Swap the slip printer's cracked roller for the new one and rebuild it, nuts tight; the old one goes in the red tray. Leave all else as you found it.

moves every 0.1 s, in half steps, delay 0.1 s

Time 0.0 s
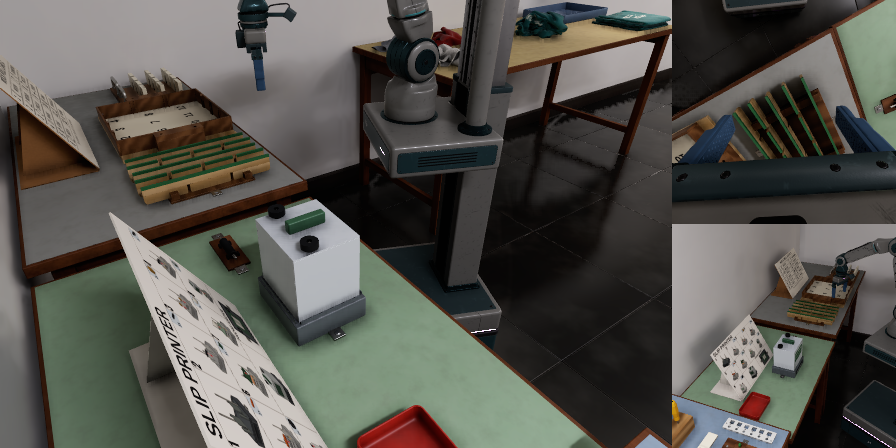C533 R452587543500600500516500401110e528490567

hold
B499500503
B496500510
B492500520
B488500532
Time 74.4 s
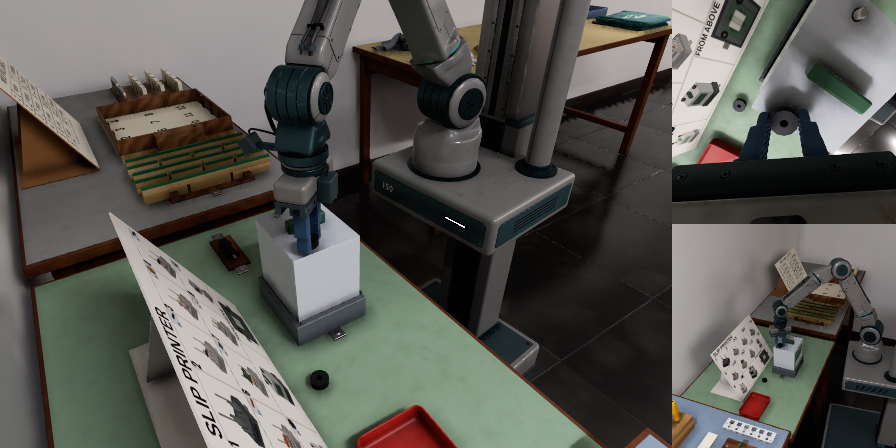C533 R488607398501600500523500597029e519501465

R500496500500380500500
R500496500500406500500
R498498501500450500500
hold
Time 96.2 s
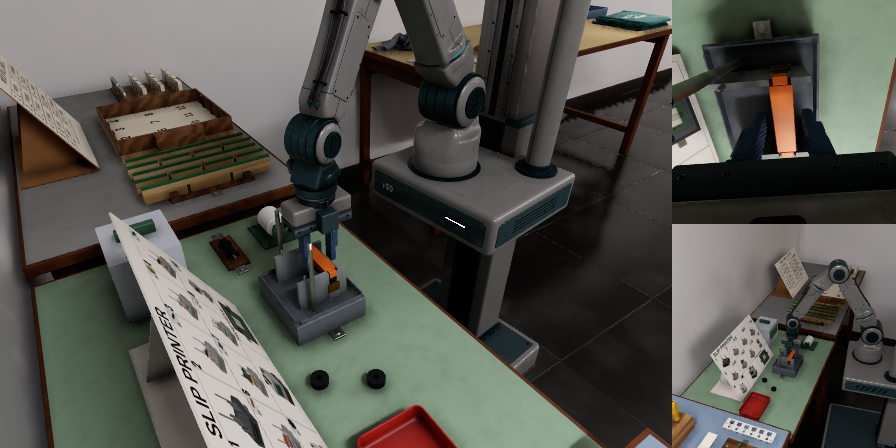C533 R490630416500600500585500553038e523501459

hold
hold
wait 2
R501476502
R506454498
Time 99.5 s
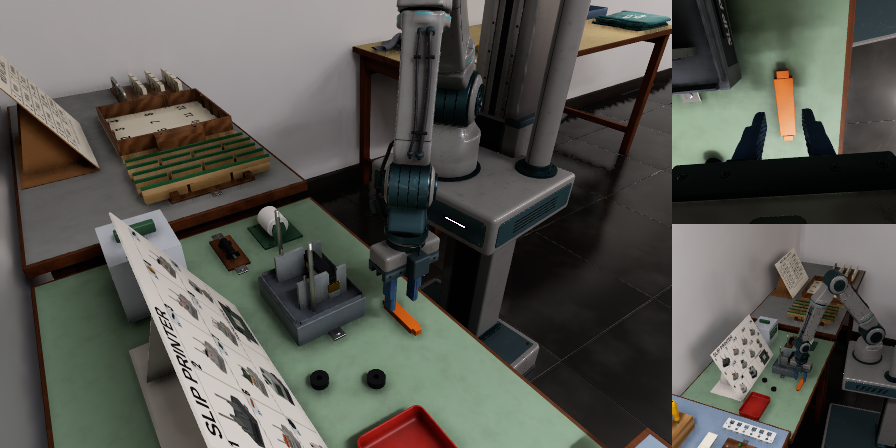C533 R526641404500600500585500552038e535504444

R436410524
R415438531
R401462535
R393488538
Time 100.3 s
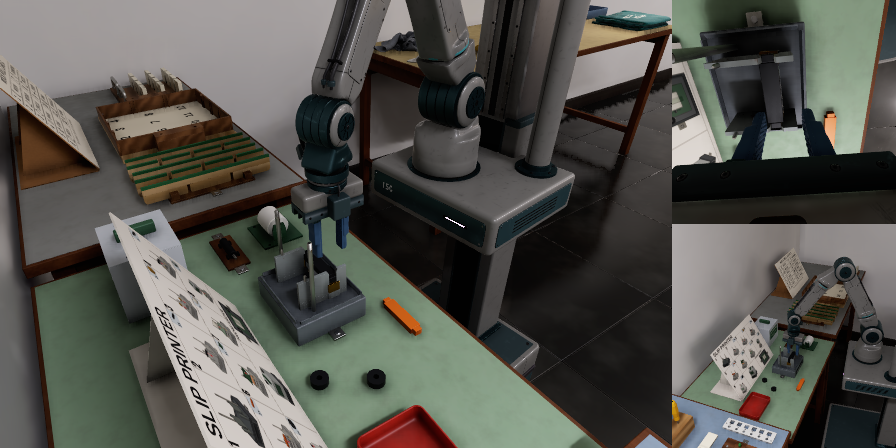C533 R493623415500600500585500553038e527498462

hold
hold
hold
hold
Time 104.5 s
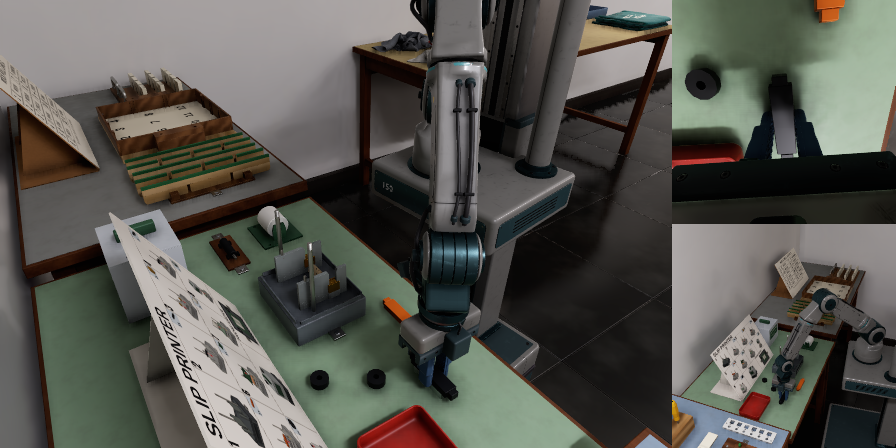C533 R535651369500600500585500552021e540522423

R500500500500500500517
hold
hold
hold
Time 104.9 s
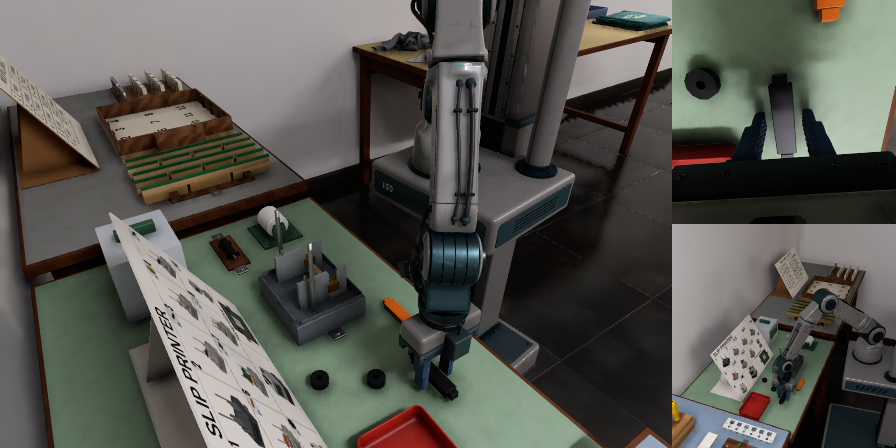C533 R535651369500600500585500552038e540522423

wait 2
R494468506500506500500
R485438517500514500500
R467416537497528499500
R451420557496542501497
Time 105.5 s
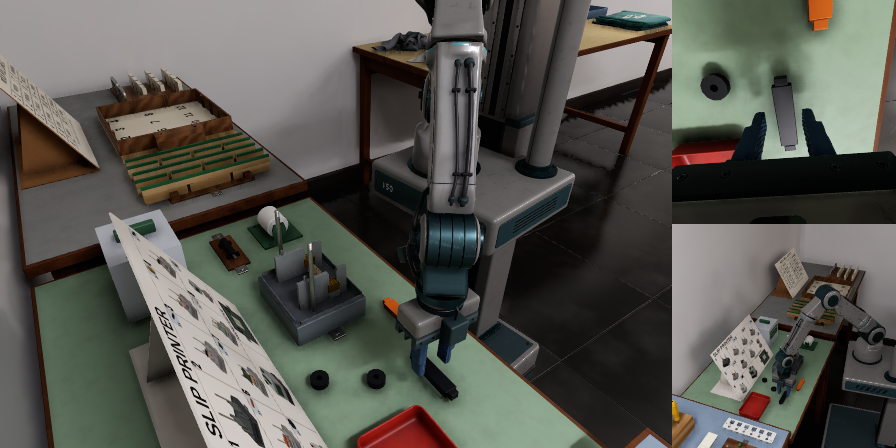C533 R533643371500600500588500547038e540518426

R437432571496554501500
R433444579497562499500
R426456584497566499500
R424462585496568501500
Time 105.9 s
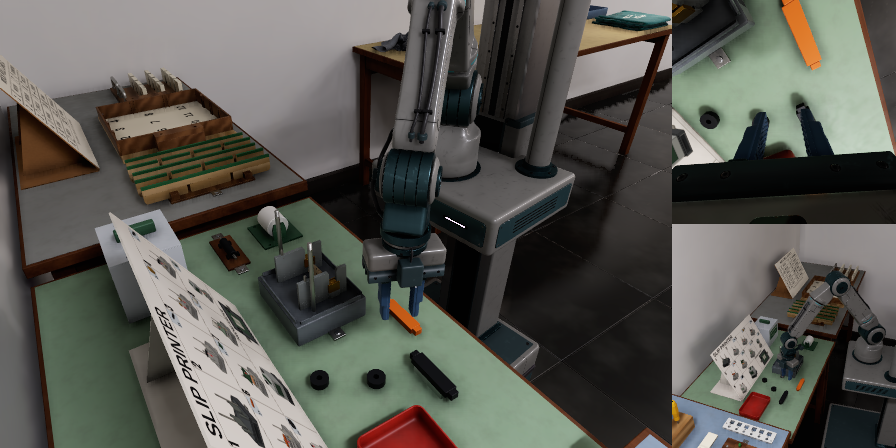C533 R520630385499600497600501510035e540506441

R423468586496568501500
R422474589497568502497
R422478589497570502500
R422480589496570501500
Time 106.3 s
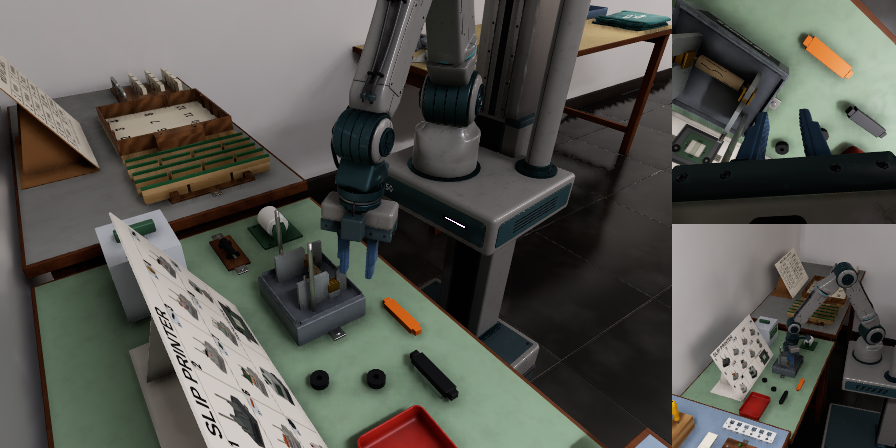C533 R505624403496600495593502462032e539498453

R421484590496570501500
R422492589497568499500
R435508572498556501500
R453520551498540501500
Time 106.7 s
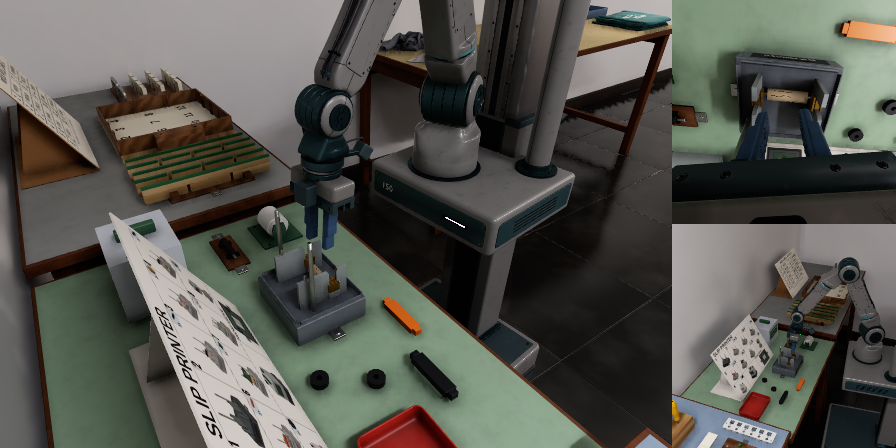C533 R489621421493600495564500423032e537495461

R475518527498522501500
R492508510
hold
hold
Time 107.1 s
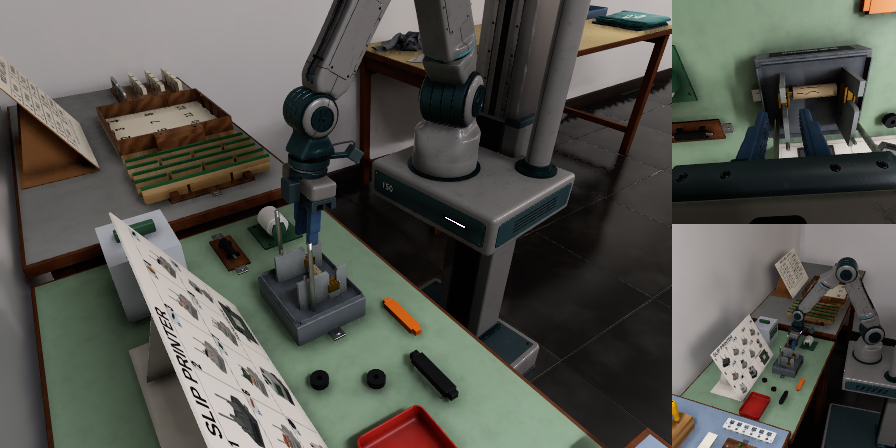C533 R484624426492600495553500415032e534496461

hold
R500524500
R500548500
R499562498
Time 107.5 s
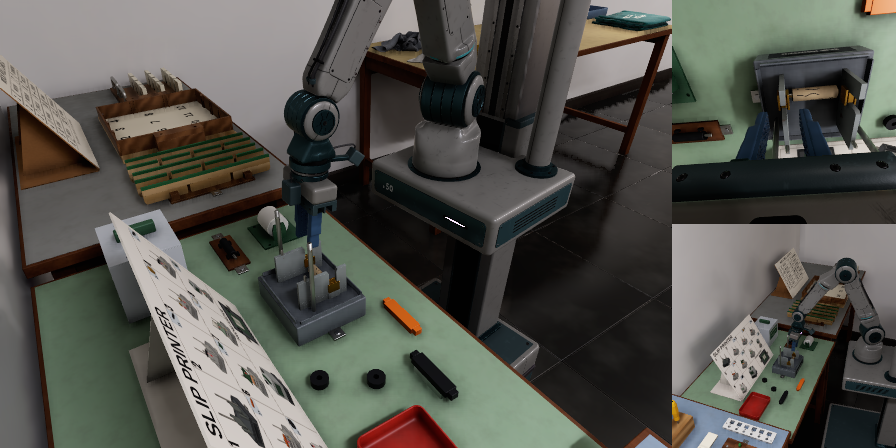C533 R485627426492600495553500415032e533497460

R500554500
R501534502
hold
hold
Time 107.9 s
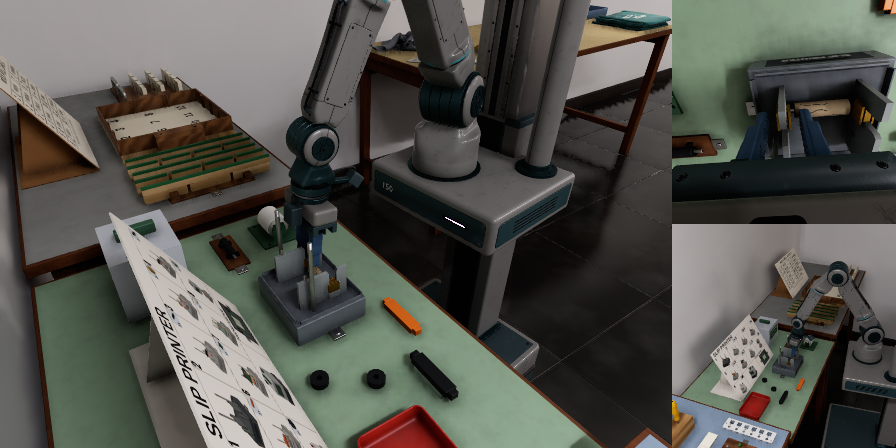C533 R484636425492600495553500415032e527502454

R500500500
R500500500500500500468
hold
hold
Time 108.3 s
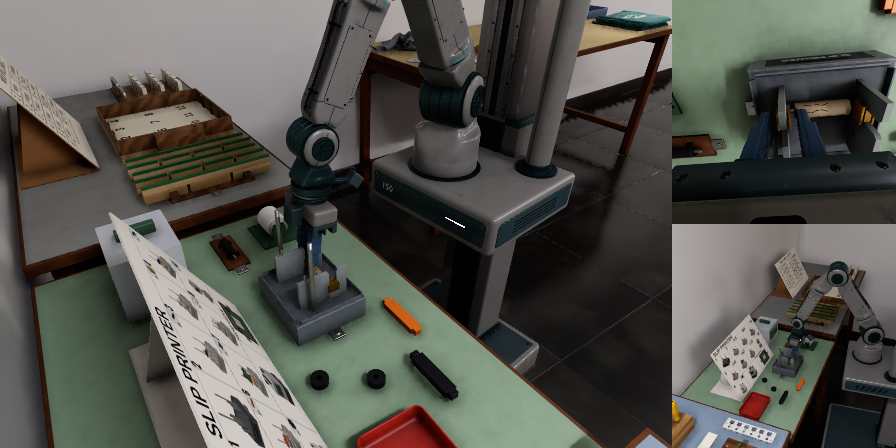C533 R484636425492600495553500415014e527502454

R500500500
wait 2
R500478500
R500456500
R500436500
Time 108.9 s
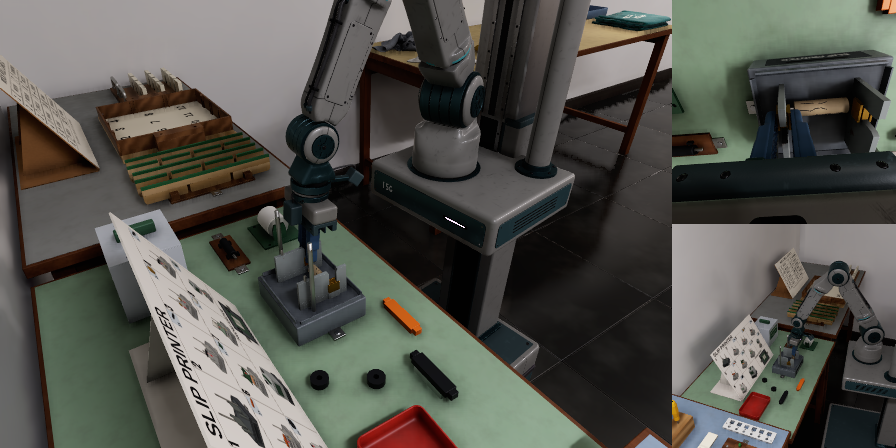C533 R484633425492600495553500415014e528501455

R499434503
R496432512
R492440524
R485478542500502500500
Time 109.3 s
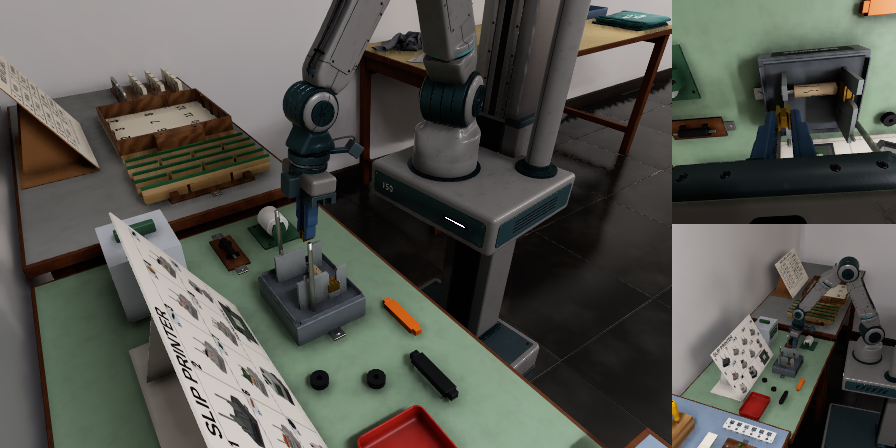C533 R484620427492600494553500415014e535495462

R479526558
R478564563
R478580563
R479588562
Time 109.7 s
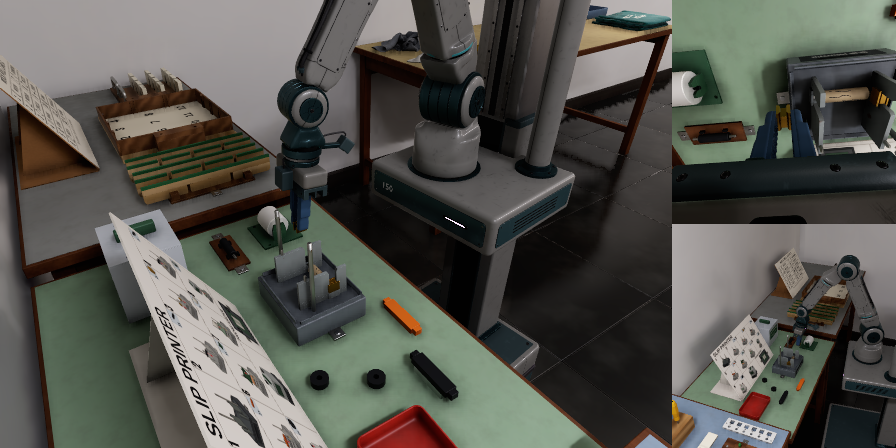C533 R480626438492600495553500415014e532495466

R478590561
R483586553
R485580542
R492560524
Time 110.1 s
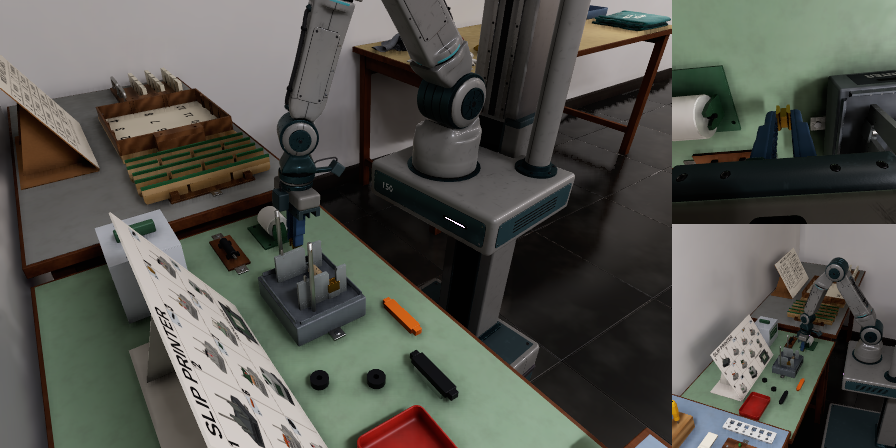C533 R476644449492600494553499415014e515503465

R497540509
R501518502
hold
hold
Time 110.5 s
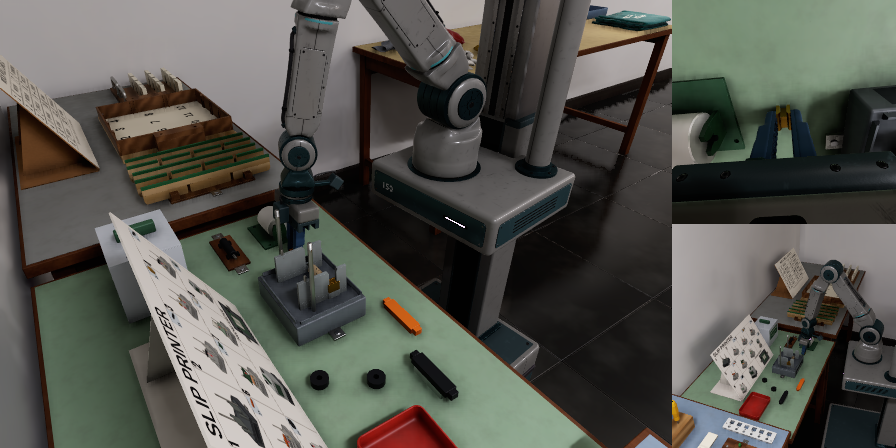C533 R475651451492599494553500415014e506509466

hold
R500500500502502499517
hold
R502500499500500500500
R500500500
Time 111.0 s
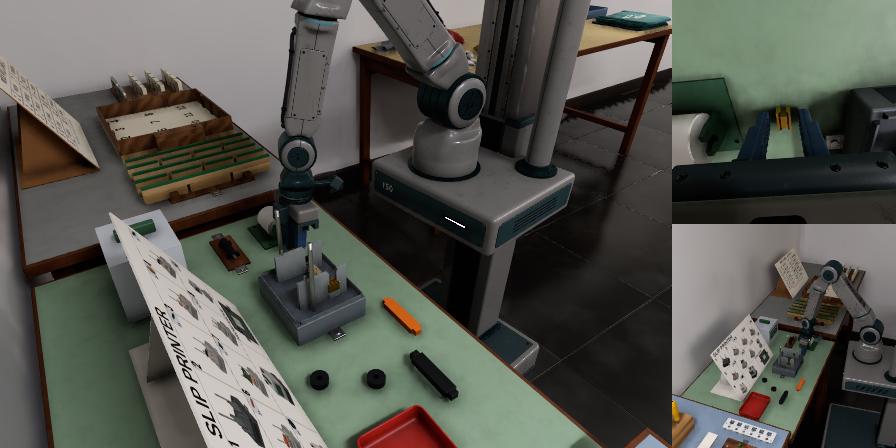C533 R475651451492600495552500415031e506509465

hold
hold
hold
R502470499
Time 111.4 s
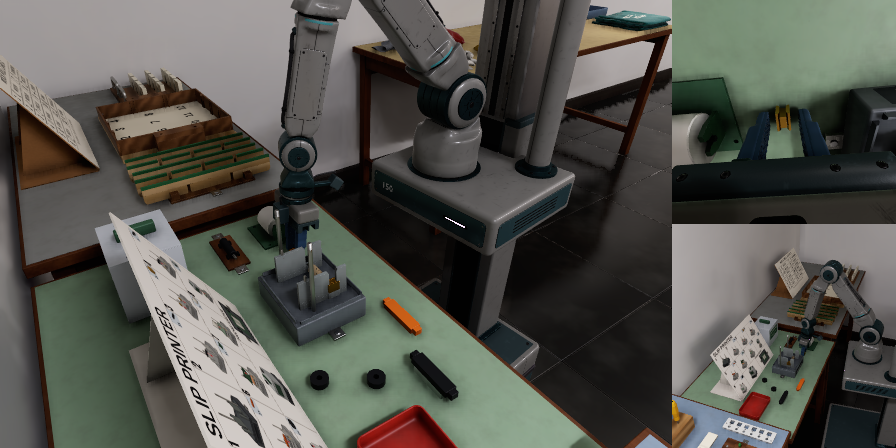C533 R475651451492600495552500415031e506509465

R503440493
R508412483
R516406470
R523410451
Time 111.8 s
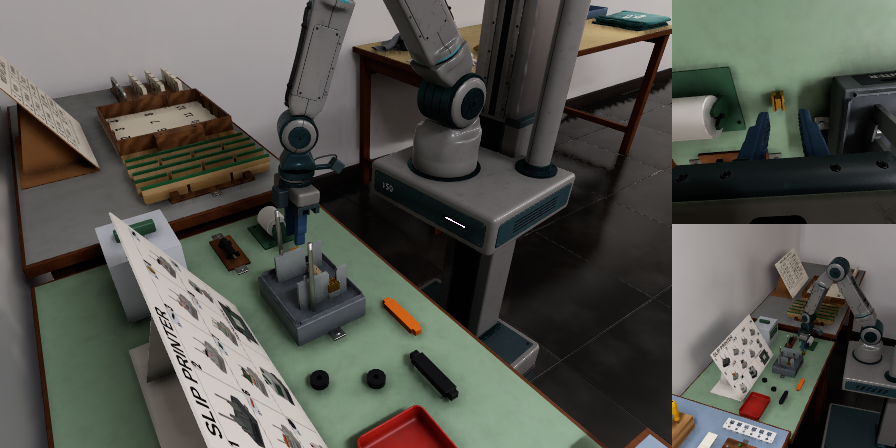C533 R476638449492600495552500415031e515502466

R531422436
R536440421
R539456411500498500500e555490478
R543470406
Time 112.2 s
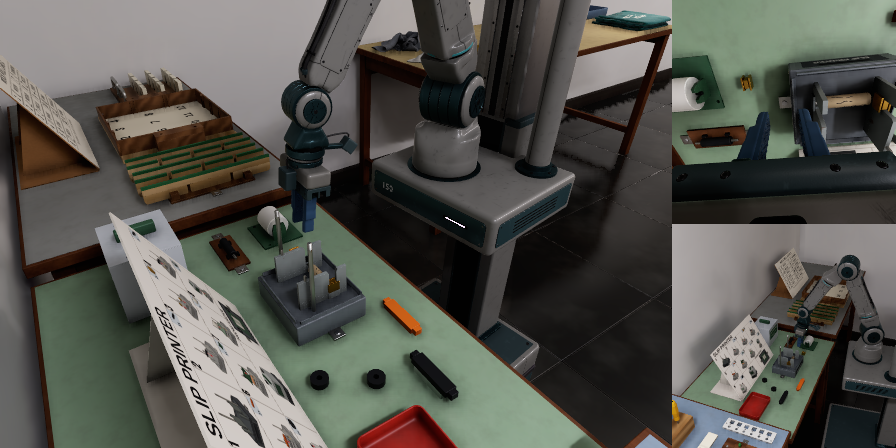C533 R483624435492600495552500415031e532495466

R545480402
R545490402
R543500406
R532514426
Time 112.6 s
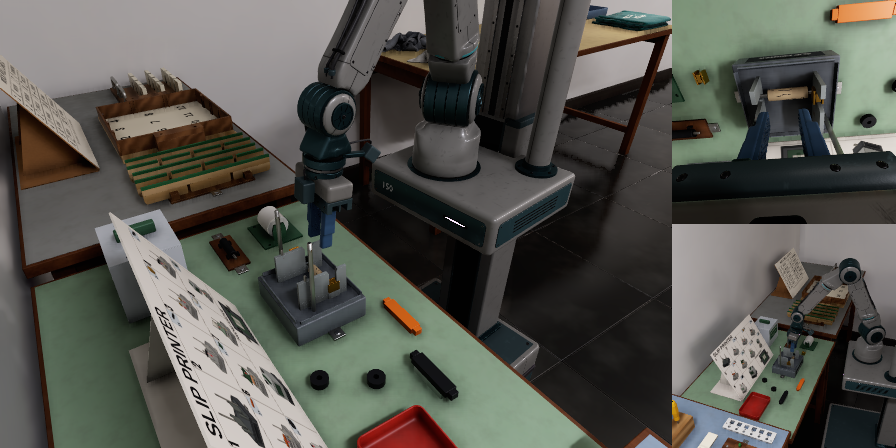C533 R492620416492600495553500415031e540495459

R523526451
R509522477
hold
R500500500
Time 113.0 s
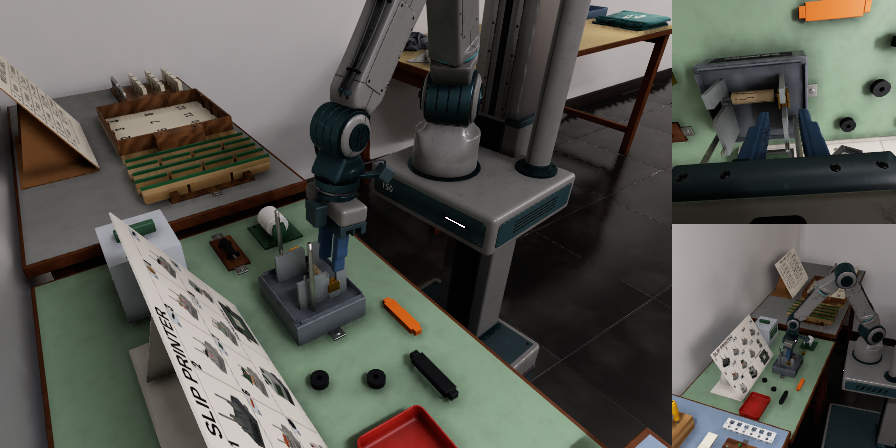C533 R496624407492600495553500415031e541499451

hold
hold
R500524500
R499546503
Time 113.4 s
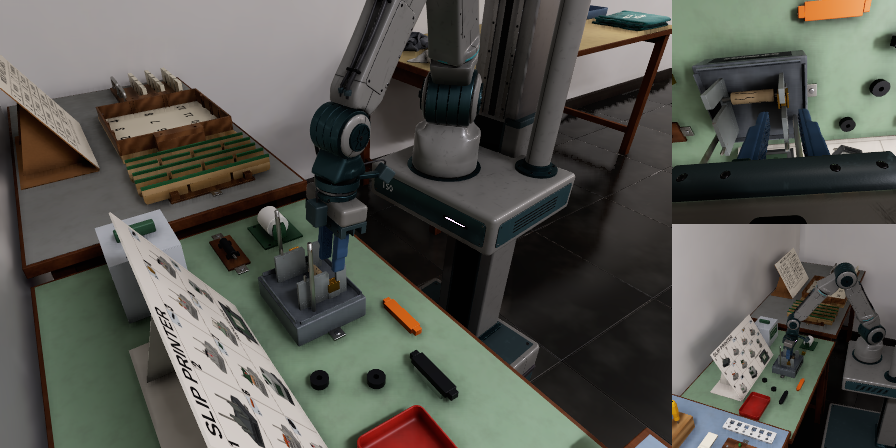C533 R496624407492600495553500415031e541499452

R499560503
R500554500
R500534500
hold
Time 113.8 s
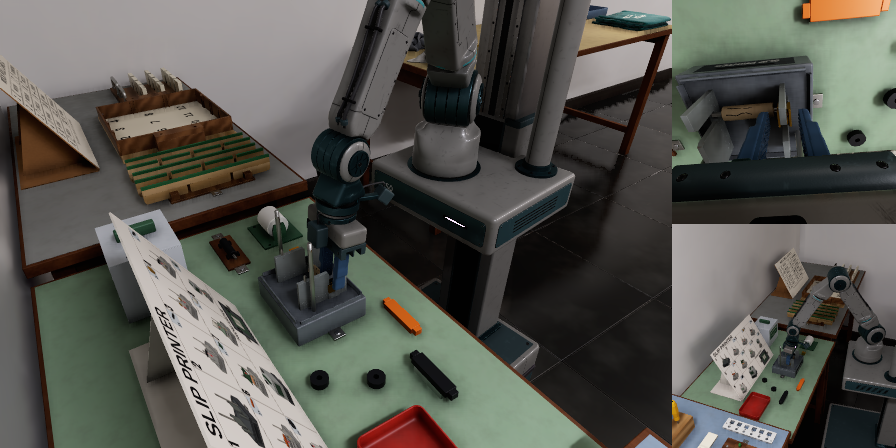C533 R496635407492600495553500415031e537503446

hold
hold
R500500500500500500469
hold
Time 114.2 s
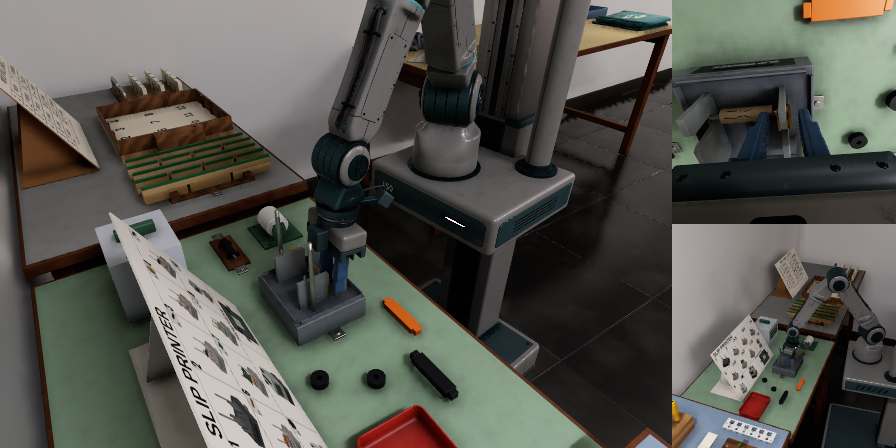C533 R496636407492600495553500415031e536504445

R500500500
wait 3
R500478500
R500456500
R500438500
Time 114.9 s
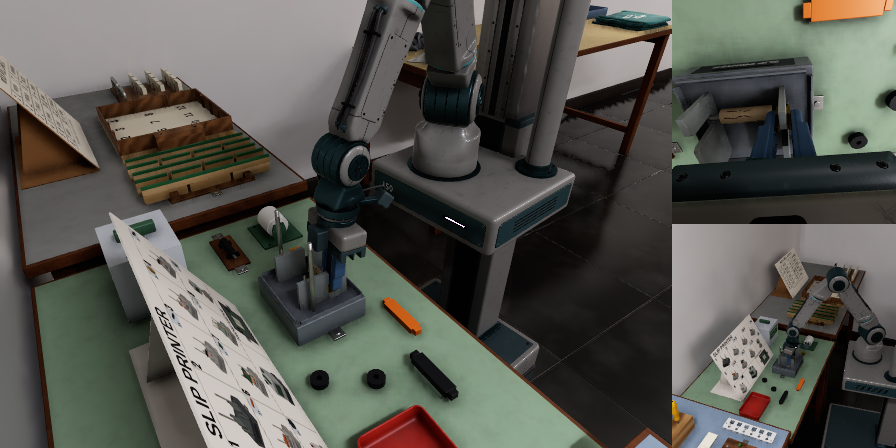C533 R496635407492600495553500415014e536503445

R502434499
R509430492
R518438483
R531478467
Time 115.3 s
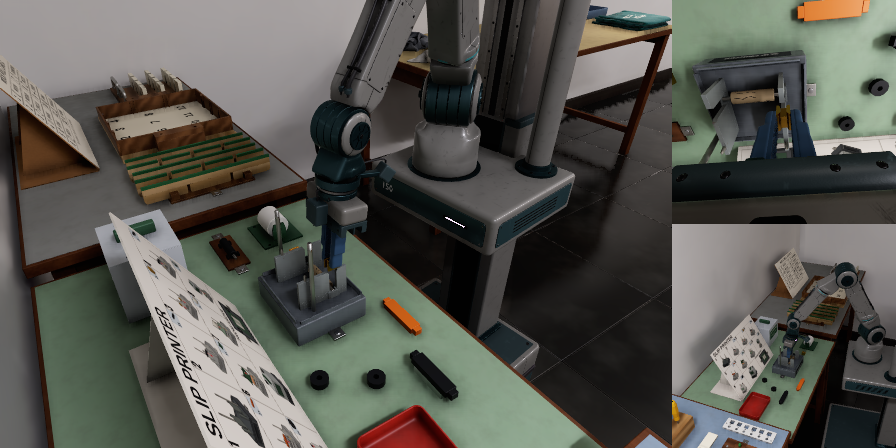C533 R496621407492600495553500415014e542498453

R541526453
R547564449
R546580450
R544588454
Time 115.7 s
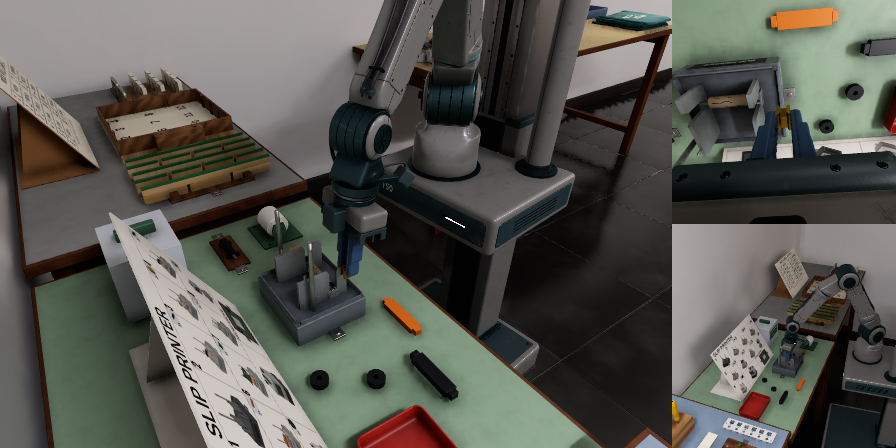C533 R504624399492600495553500415014e545500448

R542590455
R538588460
R531578467500502500500
R517560482
